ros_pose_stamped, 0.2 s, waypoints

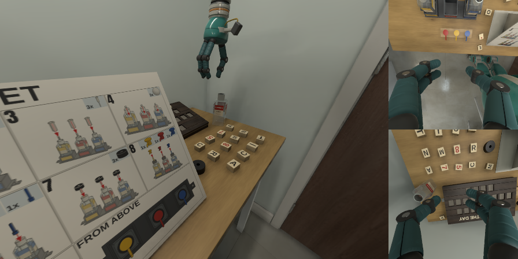R 465 -459 246, 2 5 -100, 6 100 5, 48, tips 0 -33 145, 12 32 147, -12 32 147. L 277 423 362, 0 0 -100, 0 -100 0, 47, tips 0 33 146, 12 -32 147, -12 -32 147. Base. Head -46 29. Camera 171 -65 289, 61 -63 -48, -72 -70 0
right_pose: {position: {x: 0.4654, y: -0.4592, z: 0.2455}, orientation: {x: 0.032, y: 0.999, z: 0.027, w: 0.008}}
right_gripper: {position: 0.0481}
right_thumb: {thumb_x: 0.0000, thumb_y: -0.0331, thumb_z: 0.1455}
right_index: {index_x: 0.0115, index_y: 0.0322, index_z: 0.1467}
right_middle: {middle_x: -0.0115, middle_y: 0.0320, middle_z: 0.1468}
left_pose: {position: {x: 0.2770, y: 0.4231, z: 0.3616}, orientation: {x: 1.000, y: -0.001, z: 0.000, w: 0.001}}
left_gripper: {position: 0.0474}
left_thumb: {thumb_x: 0.0000, thumb_y: 0.0329, thumb_z: 0.1456}
left_index: {index_x: 0.0115, index_y: -0.0316, index_z: 0.1467}
left_middle: {middle_x: -0.0115, middle_y: -0.0316, middle_z: 0.1467}
base: {forward: 0.0000, left: 0.0000, turn_left: 0.000}
head: {pan: -0.799, tilt: 0.499}

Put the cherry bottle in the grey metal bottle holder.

right_pose: {position: {x: 0.4781, y: -0.5083, z: 0.2295}, orientation: {x: -0.016, y: 1.000, z: 0.021, w: 0.006}}
right_gripper: {position: 0.0484}
right_thumb: {thumb_x: 0.0000, thumb_y: -0.0332, thumb_z: 0.1454}
right_index: {index_x: 0.0115, index_y: 0.0325, index_z: 0.1466}
right_middle: {middle_x: -0.0115, middle_y: 0.0323, middle_z: 0.1467}
left_pose: {position: {x: 0.2770, y: 0.4232, z: 0.3616}, orientation: {x: 1.000, y: -0.001, z: 0.000, w: 0.000}}
left_gripper: {position: 0.0478}
left_thumb: {thumb_x: 0.0000, thumb_y: 0.0333, thumb_z: 0.1459}
left_index: {index_x: 0.0115, index_y: -0.0320, index_z: 0.1468}
left_middle: {middle_x: -0.0115, middle_y: -0.0320, middle_z: 0.1468}
